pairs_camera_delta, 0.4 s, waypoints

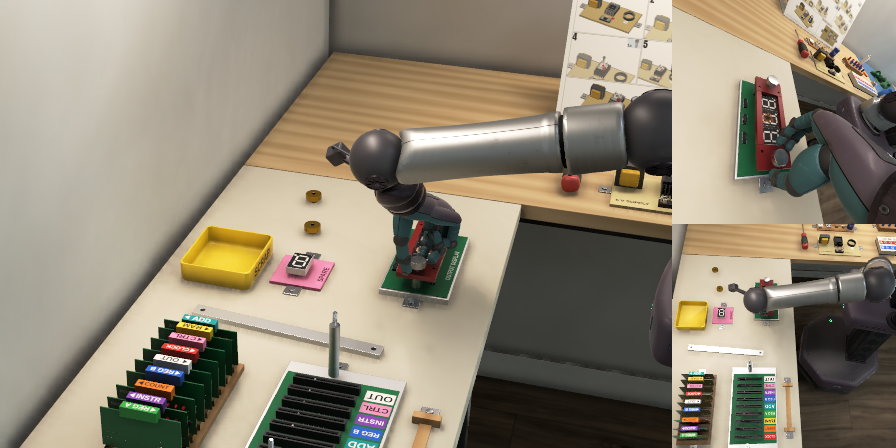R 119 51 1628, -2 87 50, 70 -34 63, 33, tips 15 22 124, 24 71 125, 7 71 125, -10 40 66, -21 39 59. Base. Camera 898, 2 -87 -49

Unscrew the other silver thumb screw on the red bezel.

position x=+0 y=+1 z=+0 rotation rx=-0.5 ry=+0.6 rz=+0.2 grip=-10 thumb thumb_x=+0 thumb_y=+6 thumb_z=+0 index index_x=+0 index_y=-6 index_z=+0 middle middle_x=+0 middle_y=-5 middle_z=+0 ring ring_x=+0 ring_y=+0 ring_z=-1 little little_x=+0 little_y=+0 little_z=+0 | base forward=+0 left=+0 turn_left=+0.0
